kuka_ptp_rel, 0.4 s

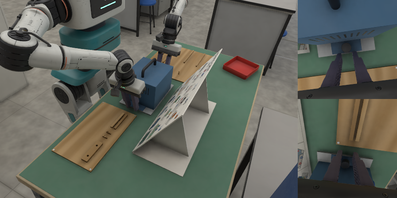R joints 99 55 -118 120 -87 57 -31, 381 -174 23, 0 26 -97, -100 -3 -1, 27. L joints 79 43 -94 118 81 -69 -13, 376 87 23, 0 -26 -96, -100 -3 1, 27. Torso joints 386. Base. Camera 770 -787 686, -35 68 -65, 87 50 5

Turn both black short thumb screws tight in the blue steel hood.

R: PTP_REL {A1 -0.88, A2 -4.49, A3 1.16, A4 0.21, A5 -1.40, A6 -0.57, A7 5.32}
L: PTP_REL {A1 -0.22, A2 -5.11, A3 0.45, A4 -1.94, A5 -0.94, A6 -0.70, A7 3.31}
